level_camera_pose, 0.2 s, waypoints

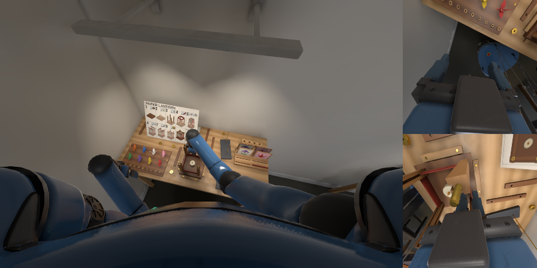R -47 851 390, 0 100 1, 23 -1 97, 15. L -395 711 193, -8 99 9, 100 8 0, 94. Base. Camera 965, 0 84 54, 100 0 0
R488713347500600501523499597015 L401678298492599509600508500094 B500500500

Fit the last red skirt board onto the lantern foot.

R490699347500600501523499597015
